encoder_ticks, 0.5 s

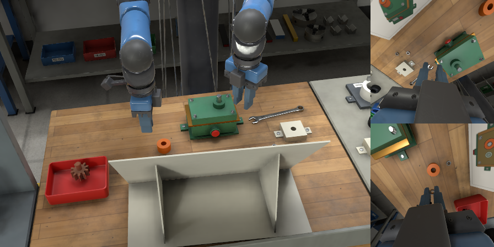R joints -6 23 77 0 -100 -81, 575 -163 81, 0 0 -100, 100 -5 0, 12. L joints -14 23 87 0 -110 -27, 550 93 130, 0 -1 -100, -66 -75 1, 22. Torso joints 818. Base. Camera 1353 -45 839, -72 -1 -70, 2 100 -4
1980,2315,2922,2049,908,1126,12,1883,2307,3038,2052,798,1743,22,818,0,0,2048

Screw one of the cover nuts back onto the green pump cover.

1962,2300,2993,2048,851,604,0,1925,2316,2985,2049,845,1875,22,818,0,0,2048
